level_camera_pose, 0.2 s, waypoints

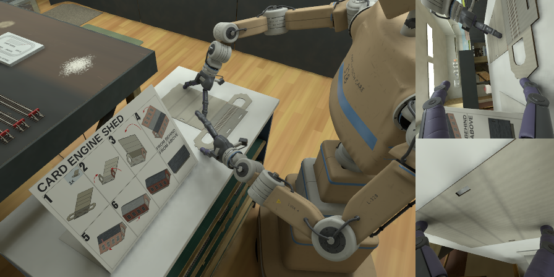R -65 809 963, -45 87 -20, 40 0 -92, 126, tips 0 -101 126, 0 102 128. L -26 724 718, -58 16 80, 9 99 -14, 126, tips 0 74 146, 0 -74 147. Base. Camera 807, 0 72 69, 100 0 0
R484702491455587480540500408126t500500500i500500500 L494681429442516580509599486126t500500500i500500500 B500500500

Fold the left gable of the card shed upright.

R484703491456587479540499409126t500501501i500498501 L494681430442515580509599488126
